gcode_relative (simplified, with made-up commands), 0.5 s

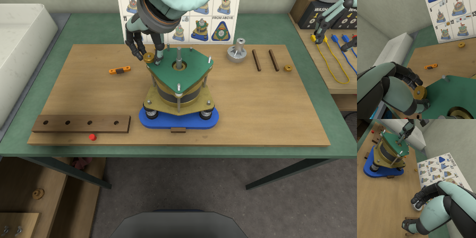R 496 -304 1025, 1 0 -100, 59 81 0, 33, tips 12 17 104, 20 62 105, 5 62 105. L 501 62 983, -1 -1 -100, -55 -84 1, 27, tips 13 -19 104, 20 -59 105, 6 -59 105. Base. Head 0 46. Camera 202 -2 1240, 49 0 -87, 0 -100 0

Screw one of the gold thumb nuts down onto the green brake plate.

T1 G91 G1 X-0.1 Y0.4 Z0.1 A0.0 B0.0 C0.0 S32.7
T2 G91 G1 X0.7 Y1.0 Z0.7 A-0.2 B-0.5 C14.0 S6.7
T2 M100 (thumb) -0.9 -5.1 0.0
T2 M100 (index) 0.0 6.8 0.0
T2 M100 (middle) 0.0 8.3 0.0
